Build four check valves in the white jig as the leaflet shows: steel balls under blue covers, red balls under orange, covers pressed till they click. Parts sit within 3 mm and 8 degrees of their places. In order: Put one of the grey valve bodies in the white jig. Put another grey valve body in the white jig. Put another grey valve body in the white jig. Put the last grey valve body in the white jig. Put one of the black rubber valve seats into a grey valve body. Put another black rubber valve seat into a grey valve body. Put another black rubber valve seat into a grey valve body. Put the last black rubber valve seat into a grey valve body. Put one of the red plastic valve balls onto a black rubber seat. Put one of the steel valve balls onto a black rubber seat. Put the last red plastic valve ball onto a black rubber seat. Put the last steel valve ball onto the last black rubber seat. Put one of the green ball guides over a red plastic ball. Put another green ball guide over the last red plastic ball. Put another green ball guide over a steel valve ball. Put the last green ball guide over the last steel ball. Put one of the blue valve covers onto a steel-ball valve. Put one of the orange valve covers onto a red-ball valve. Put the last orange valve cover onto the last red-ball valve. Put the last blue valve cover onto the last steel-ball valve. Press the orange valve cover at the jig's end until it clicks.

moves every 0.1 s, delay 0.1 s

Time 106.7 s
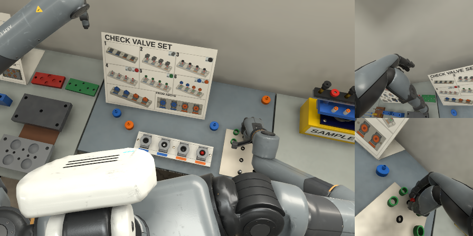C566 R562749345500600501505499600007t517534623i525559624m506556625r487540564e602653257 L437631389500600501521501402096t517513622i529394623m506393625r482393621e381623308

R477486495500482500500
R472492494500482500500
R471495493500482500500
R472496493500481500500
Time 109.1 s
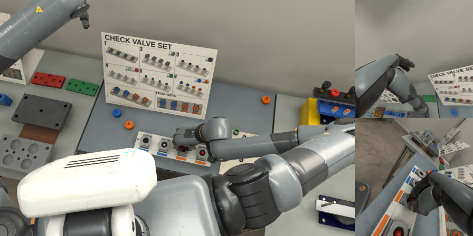C566 R502746331499600501402498520007t517534624i525558625m506556625r487541561e595647302 L437631389500600501521501402096t517513622i529394623m506393625r482393621e381623308

Rt500503499m500499499
R500500500500499500500t500501500i500499500m500499500
Rt500499500i500501500m500501500
R500499500500501500500t500498500i500502500m500502500
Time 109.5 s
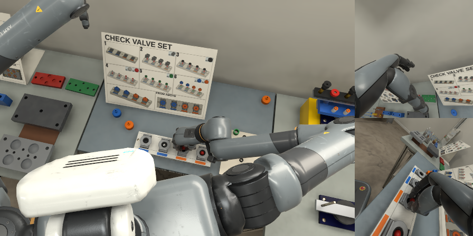C566 R501746331499600501402498519007t517533624i525558625m506556625r487541561e595646302 L437631389500600501521501402096t517513622i529394623m506393625r482393621e381623308

R500495499500502500500t500498500i500503500m500503500
R501490499500504500500t500497500i500503500m500503500
R503482499500509500500t500494500i501507500m500509500r500500501
R506476497500514499500t500495500r500499503
